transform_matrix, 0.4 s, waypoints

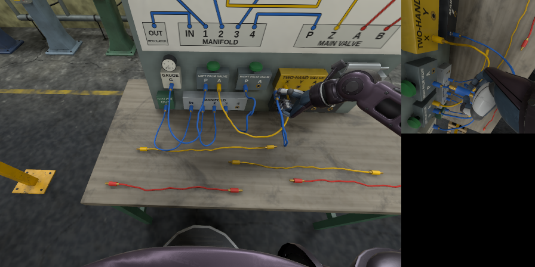R 525 -216 1052, 51 83 -23, -7 -23 -97, 3, tips 14 27 90, 15 48 92, 6 38 53, -8 34 48, -18 35 44. Base. Head 2 56. Camera 122 -1 1445, 56 2 -83, 3 -100 0
matrix: 0.856 -0.069 0.512 0.525 -0.513 -0.225 0.828 -0.216 0.058 -0.972 -0.228 1.052; gripper: 0.003; thumb: 0.014 0.027 0.090; index: 0.015 0.048 0.092; middle: 0.006 0.038 0.053; ring: -0.008 0.034 0.048; little: -0.018 0.035 0.044
base: 0.000 0.000 0.000
head: 0.027 0.978

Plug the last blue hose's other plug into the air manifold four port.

matrix: 0.811 -0.150 0.565 0.574 -0.584 -0.169 0.794 -0.205 -0.024 -0.974 -0.225 0.999; gripper: 0.000; thumb: 0.018 0.052 0.073; index: 0.022 0.025 0.074; ring: -0.008 0.035 0.048; little: -0.018 0.035 0.043
